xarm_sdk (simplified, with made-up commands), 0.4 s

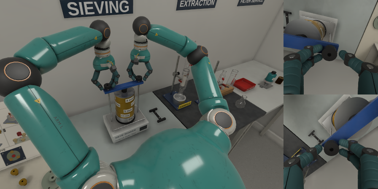R 454 -87 331, 0 2 -100, 62 78 1, 35, tips 0 -27 146, 12 25 146, -12 25 146. L 456 77 331, 1 0 -100, -15 99 0, 35, tips 0 26 145, 12 -26 147, -12 -25 146. Base. Camera -99 218 729, 67 -39 -63, -48 -88 4
right.set_servo_cartesian([453.9, -86.6, 331.3, 179.4, -0.7, 141.4])
right.set_gripper_position(236)
right.move_thumb(0.0, -26.9, 145.8)
right.move_index(11.5, 25.3, 146.4)
right.move_middle(-11.5, 25.2, 146.2)
left.set_servo_cartesian([456.3, 77.4, 330.8, 179.8, 0.4, -171.5])
left.set_gripper_position(235)
left.move_thumb(0.0, 26.5, 145.4)
left.move_index(11.5, -25.7, 147.1)
left.move_middle(-11.5, -25.3, 146.4)
base.move(0.0, 0.0, 0.0)

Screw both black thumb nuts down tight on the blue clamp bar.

right.set_servo_cartesian([454.3, -86.9, 330.7, 179.4, -0.6, 143.2])
right.set_gripper_position(199)
right.move_thumb(0.0, -20.9, 144.7)
right.move_index(11.5, 21.3, 146.4)
right.move_middle(-11.5, 21.2, 146.2)
left.set_servo_cartesian([456.2, 77.5, 330.5, 179.8, 0.3, -169.4])
left.set_gripper_position(197)
left.move_thumb(0.0, 21.5, 145.4)
left.move_index(11.5, -19.7, 146.1)
left.move_middle(-11.5, -20.3, 146.4)
base.move(-0.1, -0.1, 0.0)
